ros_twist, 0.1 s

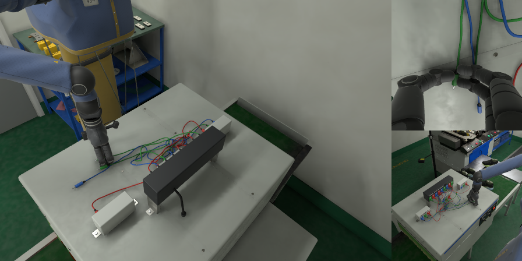R 676 -405 6, 15 -5 -99, 94 -29 16, 3, tips 0 -16 159, 15 10 160, -15 11 160. Base. Camera 1302 -660 887, -41 54 -74, 73 68 9

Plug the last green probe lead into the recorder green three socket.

twist: {linear: {x: 0.010, y: 0.003, z: 0.042}, angular: {x: 0.00, y: 0.00, z: 0.00}}
gripper: {position: 0.000}
thumb: {thumb_x: 0.000, thumb_y: 0.000, thumb_z: 0.000}
index: {index_x: 0.000, index_y: -0.010, index_z: -0.006}
middle: {middle_x: 0.000, middle_y: -0.013, middle_z: -0.010}
cmd_vel: {linear: {x: 0.000, y: 0.000}, angular: {z: 0.00}}
